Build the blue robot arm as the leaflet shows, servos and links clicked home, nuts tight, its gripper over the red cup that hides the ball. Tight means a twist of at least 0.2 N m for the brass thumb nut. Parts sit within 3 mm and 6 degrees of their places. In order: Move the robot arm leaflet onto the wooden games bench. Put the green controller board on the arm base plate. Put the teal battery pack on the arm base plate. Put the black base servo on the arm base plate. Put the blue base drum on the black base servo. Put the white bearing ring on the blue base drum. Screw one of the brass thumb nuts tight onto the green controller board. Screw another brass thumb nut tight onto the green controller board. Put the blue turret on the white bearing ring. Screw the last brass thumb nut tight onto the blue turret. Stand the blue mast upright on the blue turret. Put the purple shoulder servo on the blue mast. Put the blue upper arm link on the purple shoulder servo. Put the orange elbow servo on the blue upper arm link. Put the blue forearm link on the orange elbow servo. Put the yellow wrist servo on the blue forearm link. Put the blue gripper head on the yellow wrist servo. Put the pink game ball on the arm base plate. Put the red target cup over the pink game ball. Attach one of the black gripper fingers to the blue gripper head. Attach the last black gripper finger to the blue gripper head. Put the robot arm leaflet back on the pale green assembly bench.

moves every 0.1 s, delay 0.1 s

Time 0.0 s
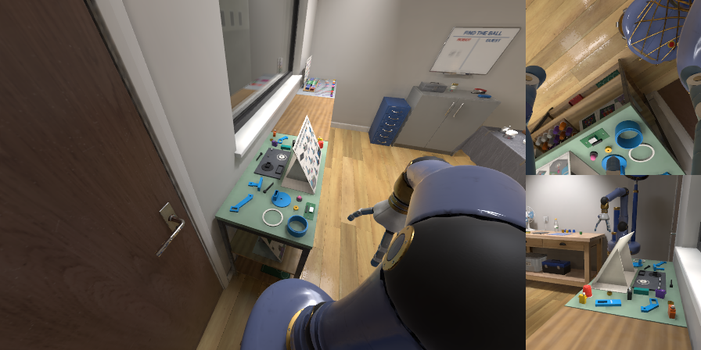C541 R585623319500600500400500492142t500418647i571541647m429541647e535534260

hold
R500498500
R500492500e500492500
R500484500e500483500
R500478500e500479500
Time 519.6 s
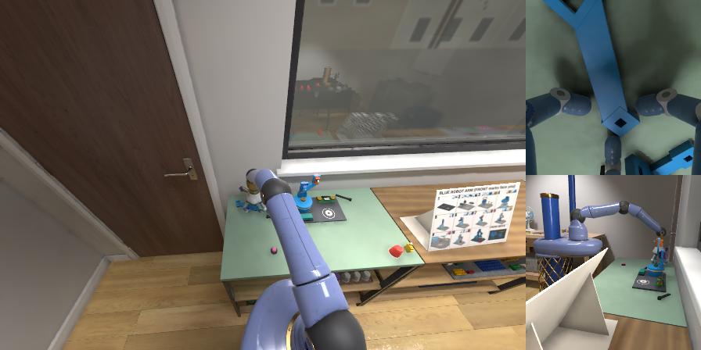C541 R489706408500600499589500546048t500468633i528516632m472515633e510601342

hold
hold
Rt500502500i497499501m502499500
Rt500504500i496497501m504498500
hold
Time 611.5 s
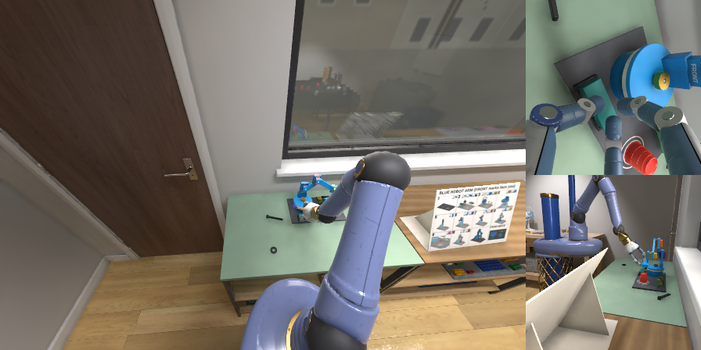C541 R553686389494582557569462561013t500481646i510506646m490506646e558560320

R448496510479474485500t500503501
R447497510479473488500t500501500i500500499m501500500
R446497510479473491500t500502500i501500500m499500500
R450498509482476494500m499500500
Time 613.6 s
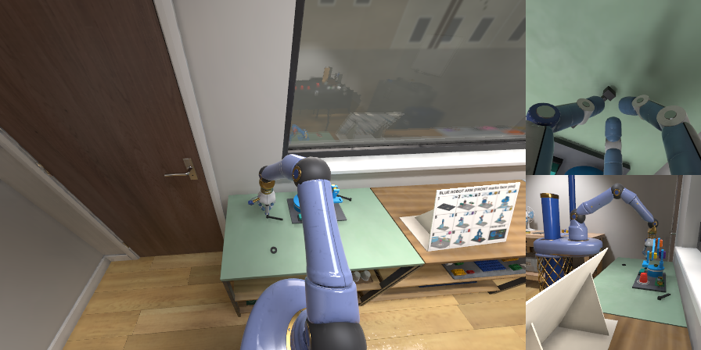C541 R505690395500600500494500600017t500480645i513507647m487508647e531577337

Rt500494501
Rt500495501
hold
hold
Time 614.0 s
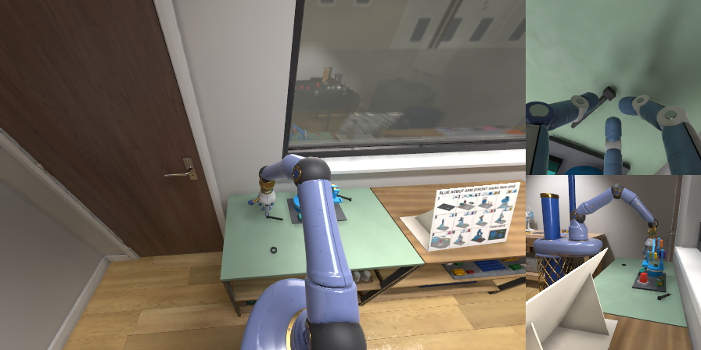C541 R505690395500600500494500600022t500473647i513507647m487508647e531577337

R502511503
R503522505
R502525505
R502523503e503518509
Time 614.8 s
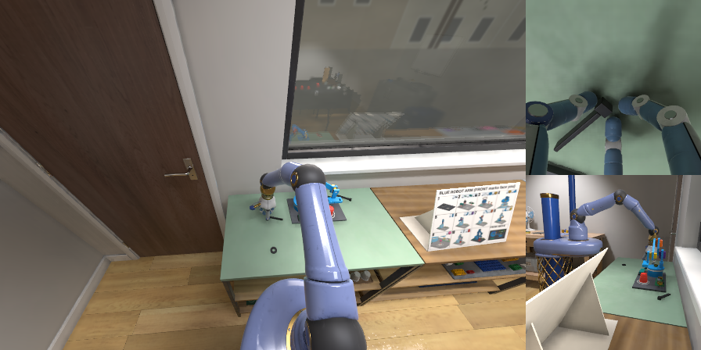C541 R506703397500600500494500600023t500472647i513507647m487508647e532587342

hold
Rt500502501m502499500
Ri501501500m503498499
Rt500502501
hold
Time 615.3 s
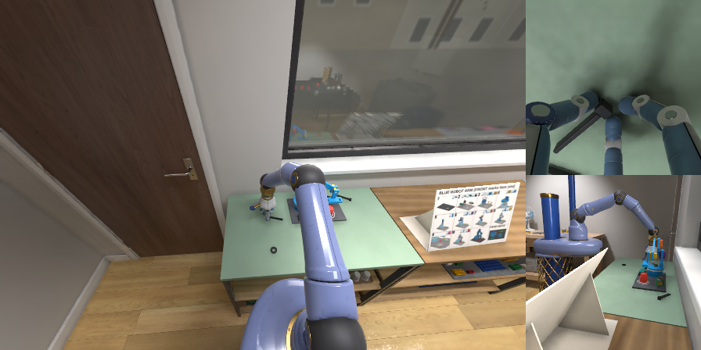C541 R506703397500600500494500600021t500473648i514508647m489506646e532587342

Ri499500500
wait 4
Rt500495500m498501501
Rt500496500m497502501
Rt500497499
Rt500496499
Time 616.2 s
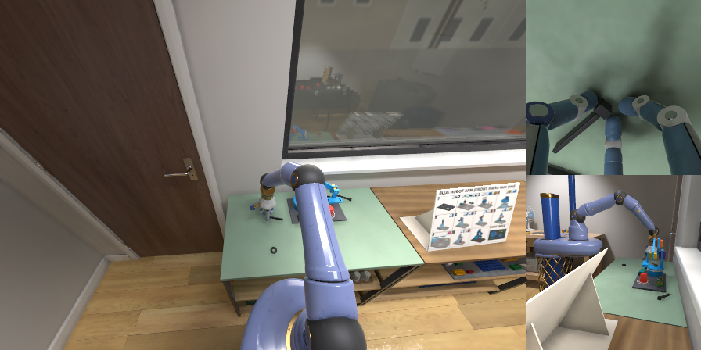C541 R506703397500600500494500600022t500472647i513508646m488507646e532587342

Rt500495500
Rt500494501i501499500
Rt500498501m498501501
Rt500500502i502499501
Rt500502502i501500501
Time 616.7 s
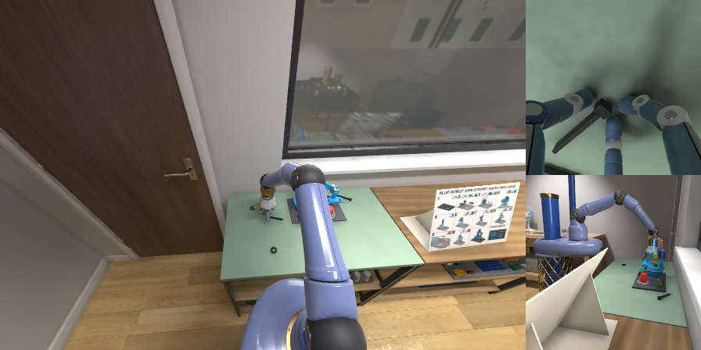C541 R506703397500600500494500600026t500468647i513507646m487508646e532587342

Ri500501500
Rm500499500
hold
R500502500500500500500t500499500m501500500
R500500500499500501500t500497499
R500498500497500501500
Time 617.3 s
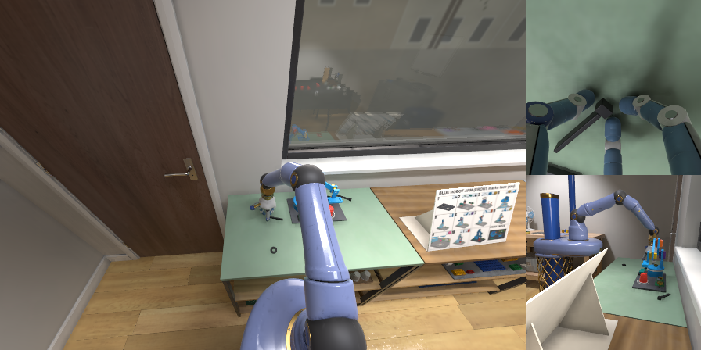C541 R506703397500600500494500600026t500469648i514508647m486508647e532587342

R499498500496500501500t500498499
R499499499497499501500t500501499
Rt500502499
R500500500499500500500t500503500
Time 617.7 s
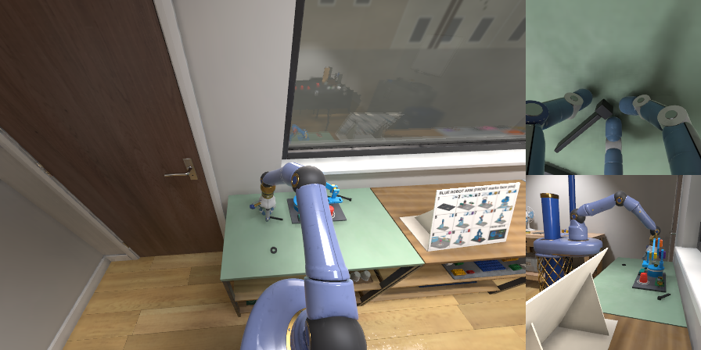C541 R505702397499600495493505600027t500467647i514508647m487508647e533589342

Rt500502500
hold
Rt500503501m502498500
Rm504497498
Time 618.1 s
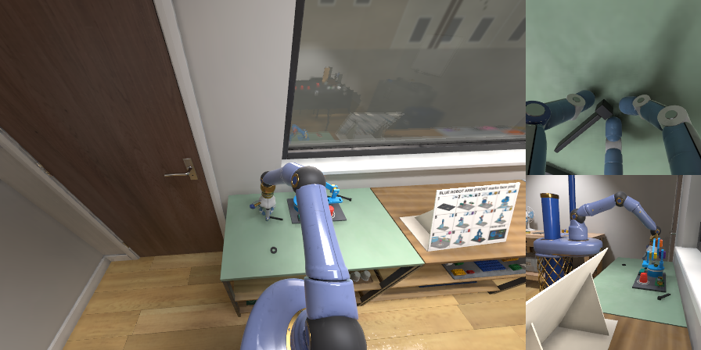C541 R505702397499600494493506600025t500470647i514508647m487508647e533589343

Rm504497498
Rt500503501m505498498
Rt500503501m504498499
Rt500503501
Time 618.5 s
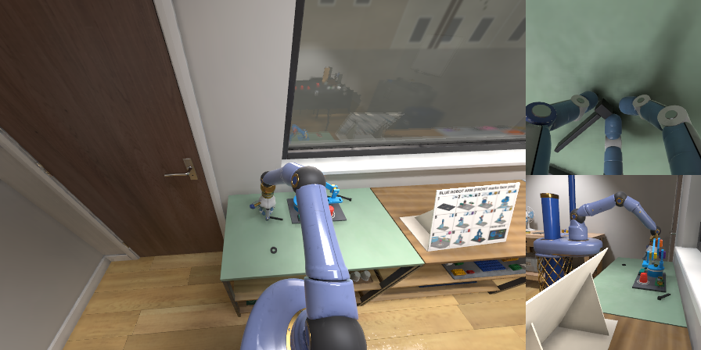C541 R505702397499600494493506600019t500473648i514508647m491505645e533589343

Rt500504500m504498499
Rt500504500m504497498
Rt500505500m504497498
Rm504495497
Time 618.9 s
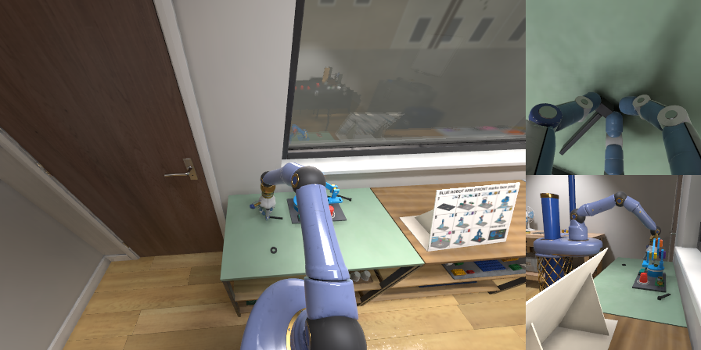C541 R505702397499600494493506600015t500476649i514508647m495504645e533589343

Rt500506499m503494497
hold
R500500500m503494497
R500498500
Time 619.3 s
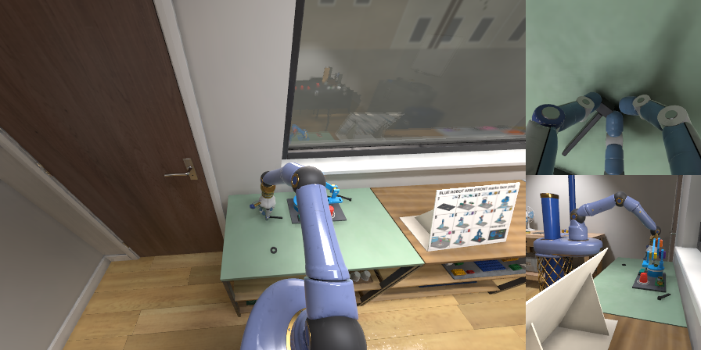C541 R505702397499600494494506600014t500477650i514508647m496504644e533589343

R500487500
R501474500501501501500
R506464499507503502500
R513460497514506503500
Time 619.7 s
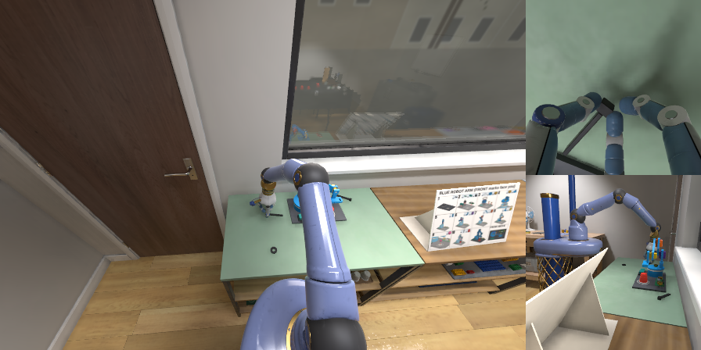C541 R506695397498600496495504600014t500477650i514508647m496504644e534585341

R521463496521510506500
R526470495525512508500
R529476495525513510500
R530479495525513512500
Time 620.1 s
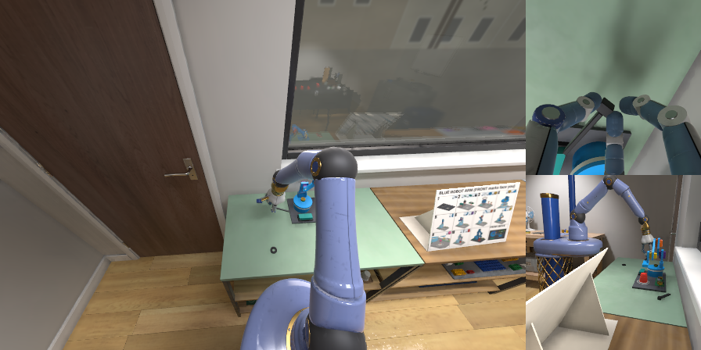C541 R515680396490595529511472595014t500477650i514508647m496504644e539563327

R531481495525513513500
R530483496525512514500
R530484497524511515500
R532484497523511517500e531504497
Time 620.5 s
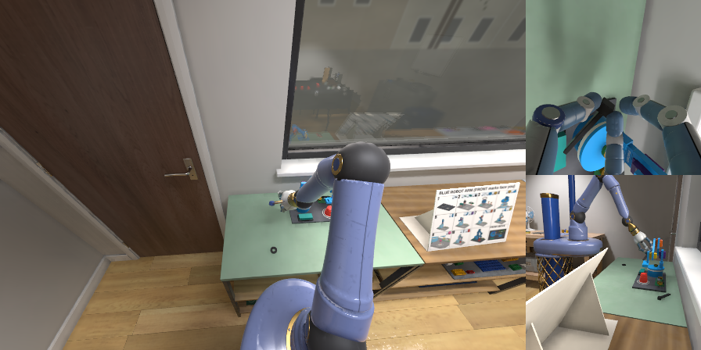C541 R528671395481574564536444575014t500477650i514508647m496504644e546554317

R532485497523511518500e536512502
R533486497523510520500e542519505
R537485497522508522500
R539485497520507523500
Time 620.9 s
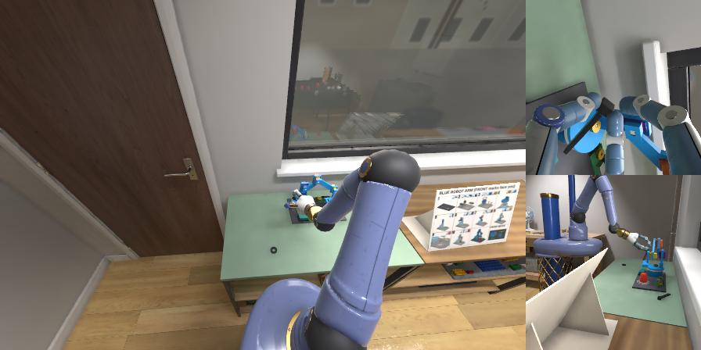C541 R542663394477543587563438547014t500477650i514508647m496504644e561558316

R543485497519506524500
R546485498517505525500
R550485497514503525500
R551486497511502523500
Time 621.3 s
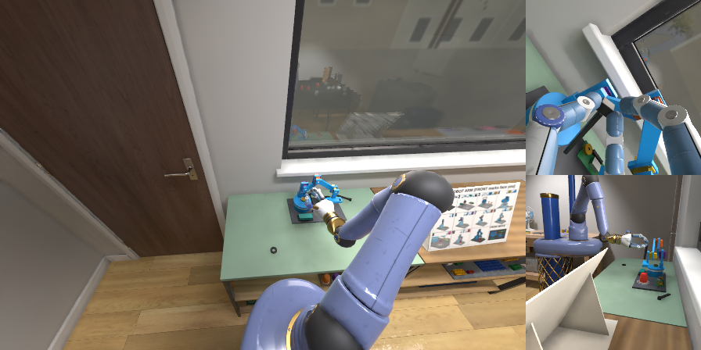C541 R561655393476511596586457527014t500477650i514508647m496504644e582569313

R548488498507501520500
R543490500503500516500
R537492502501500511500
R530495504500500508500
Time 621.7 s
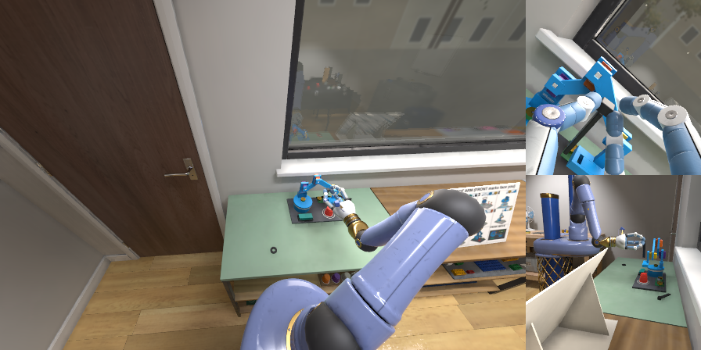C541 R581650392476497597595480523014t500477650i514508647m496504644e594574306

R517501509
R506506512
R500505508
hold
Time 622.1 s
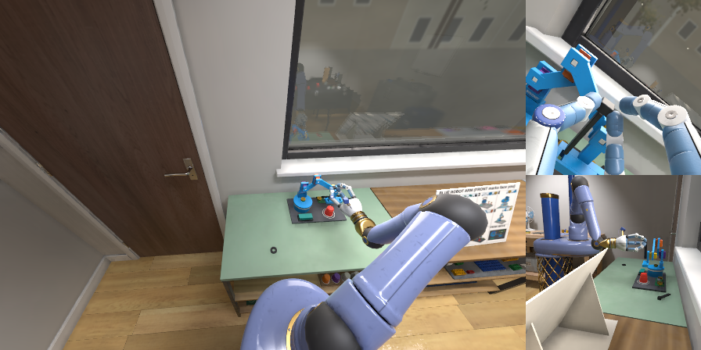C541 R587650396475496597596485524014t500477650i514508647m496504644e596577305

R500500500
hold
hold
R500503499498499501500
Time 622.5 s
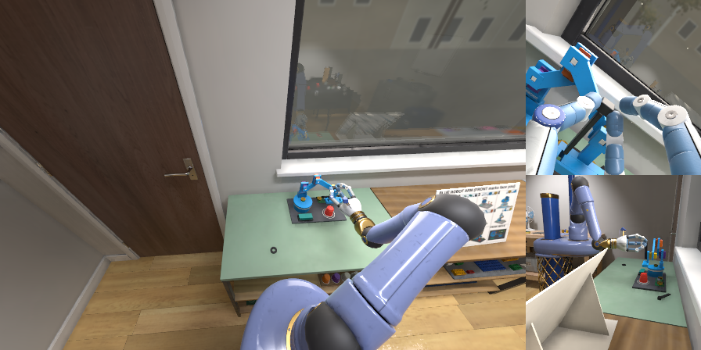C541 R587651396476496597596485523014t500477650i514508647m496504644e596578305

R500505499496497501500
R501504500
R501502500
hold
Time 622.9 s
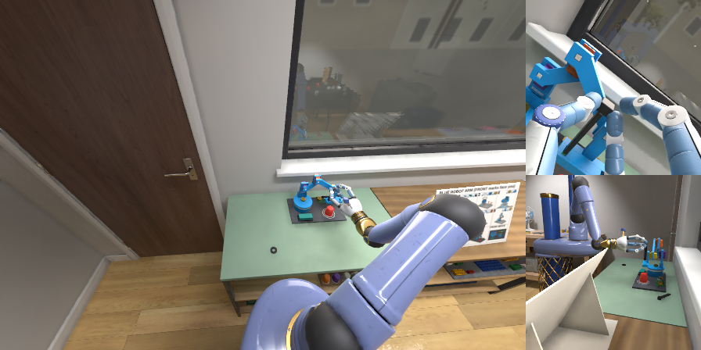C541 R588652396473499596596487526014t500477650i514508647m496504644e596578305

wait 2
R499500501
R499501501
R499502501
R500502501
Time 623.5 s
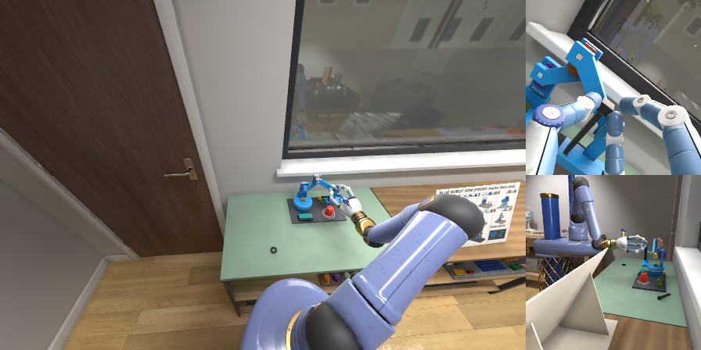C541 R587653396473499596596487526014t500477650i514508647m496504644e596578306

R500501502
R500501502
R500502501
R500502501
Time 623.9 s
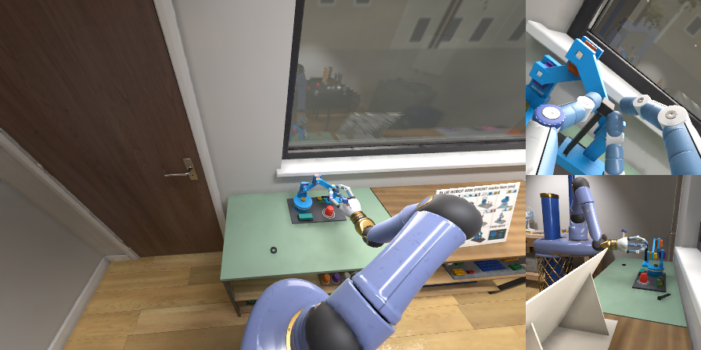C541 R587654397473499596596487526014t500477650i514508647m496504644e597579306

R500502501
R500503500
R500504499
R500505499
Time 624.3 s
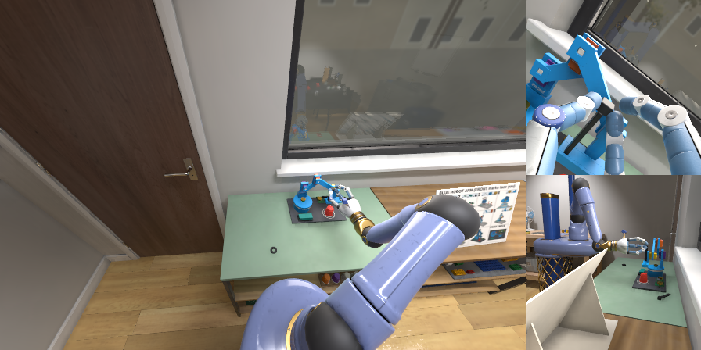C541 R587655397473499596596487526014t500477650i514508647m496504644e597580307

R500505500
R500504500
hold
hold
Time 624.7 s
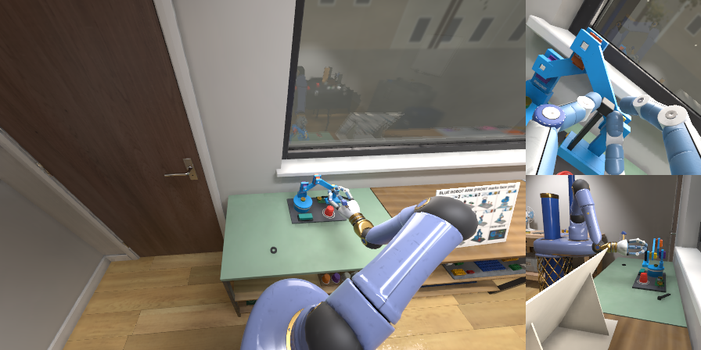C541 R587657397473499596596487526014t500477650i514508647m496504644e598582307

hold
R499506500
R499512500
R500515500
R500516500
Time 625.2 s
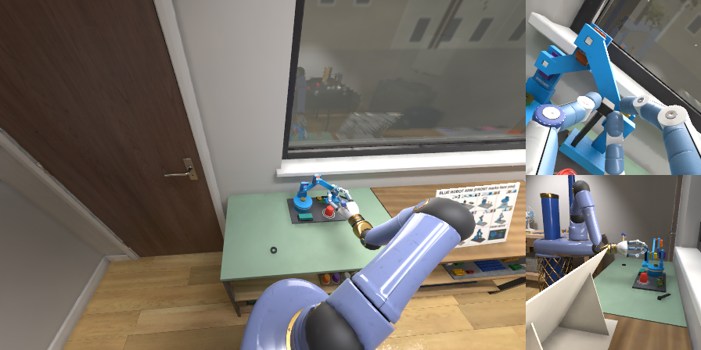C541 R587660397473499596596487526014t500477650i514508647m496504644e598584308

R500516500
R500515501
R500512500499500499500
R500510500
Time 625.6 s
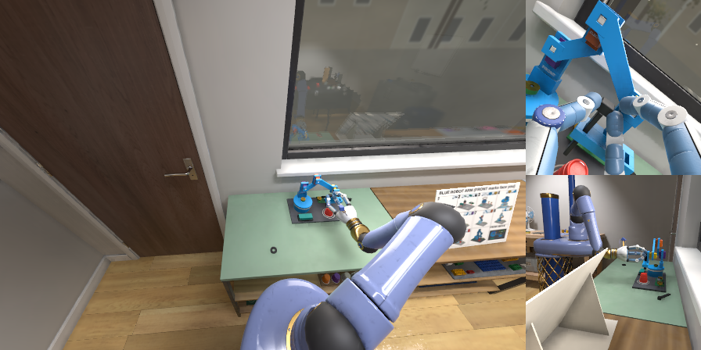C541 R587666397473499596595487527014t500477650i514508647m496504644e600590310

R500505500
hold
hold
R500501500
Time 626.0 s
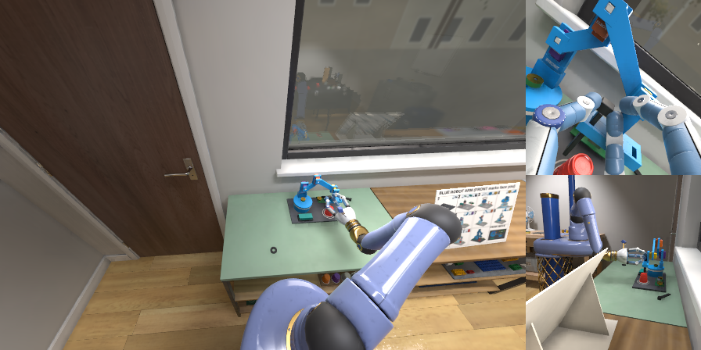C541 R587669397473500596595486527014t500477650i514508647m496504644e601592310

hold
R500502500
R500502500
R500502500
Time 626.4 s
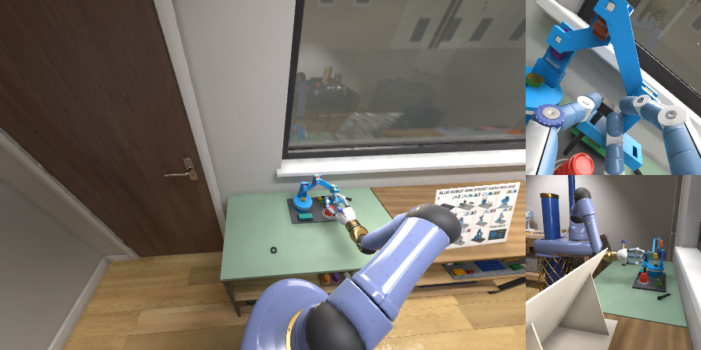C541 R587670397473500596595486527014t500477650i514508647m496504644e601593311

R500500500
hold
R500499500
hold
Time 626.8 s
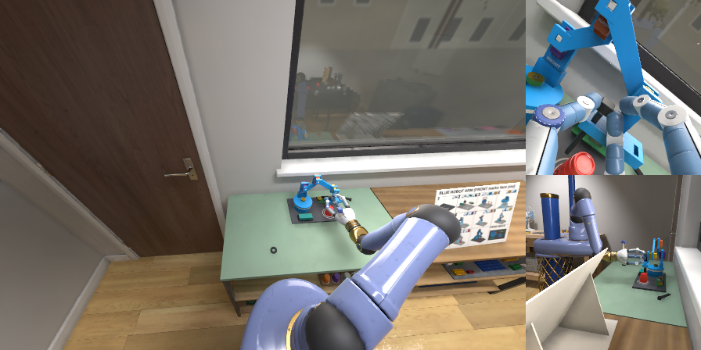C541 R587670397473500596595486527014t500477650i514508647m496504644e601593311

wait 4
Rt500497499m502495498
Rm503494497
Rt500497499m503494497
Rt500497499m503494497
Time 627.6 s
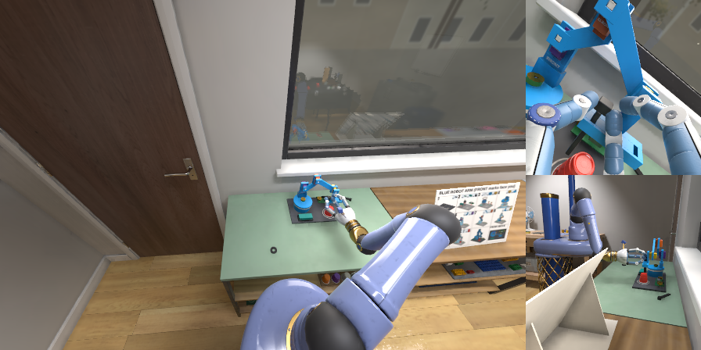C541 R587670397473500596595486527015t500473650i514508647m497502643e601593311

Rt500497499
Rt500497499
Rt500495500m501497498
Rt500494501m500498499
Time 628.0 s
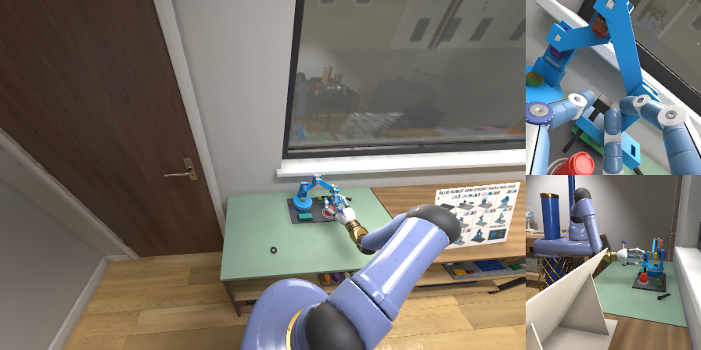C541 R587670397473500596595486527016t500469649i514508647m499500642e601593311

Rm499500500
Rm498501501
Rm497502502
Rm497502502
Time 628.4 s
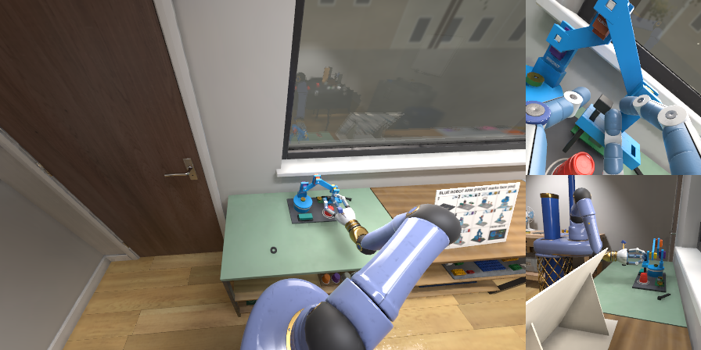C541 R587670397473500596595486527020t500464650i514508647m498501642e601593311

hold
hold
R501500500m500499500
R502500500m501498500
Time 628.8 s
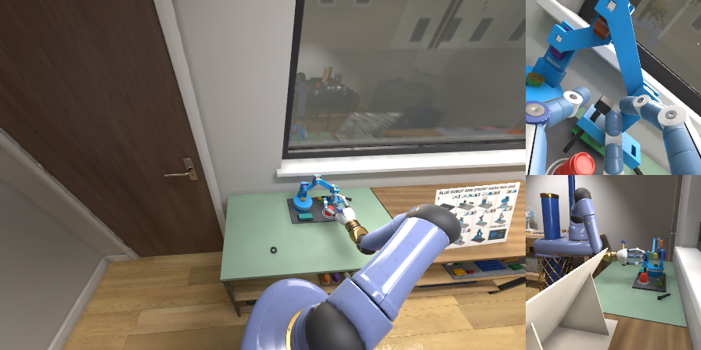C541 R587670397473500596595486527022t500464650i514508647m496502644e601593311

R503499499m502497499
R503499498m502499499
R503498494t500503499m501500499
R503497490m500501500
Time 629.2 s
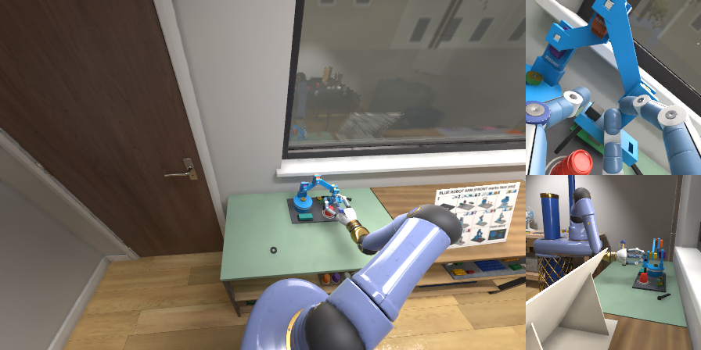C541 R588670396473500596595486527020t500464650i514508647m498500643e601593310

R504497486t500503499
R504497485t500503498
R503497491
R501499497t500502499
